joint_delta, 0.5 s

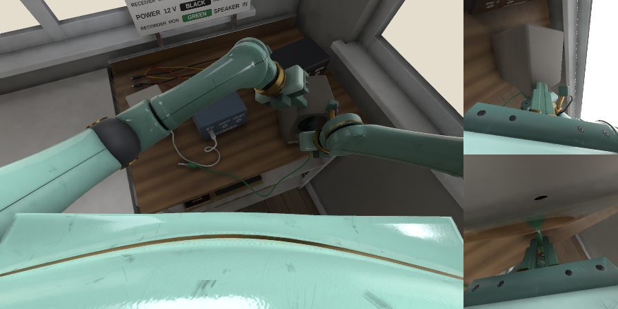R joints 48 52 -85 113 49 -74 89, 407 -225 828, 39 4 -92, 9 -100 -1, 13. L joints 50 0 -60 80 76 -71 70, 450 -175 966, 9 -71 -69, -18 -70 69, 0. Torso joints 395. Base. Head 0 66. Camera 104 2 1409, 41 0 -91, 1 -100 0

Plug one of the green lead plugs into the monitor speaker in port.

R505491505480495512490487 L498492495477497503489501 B500500500
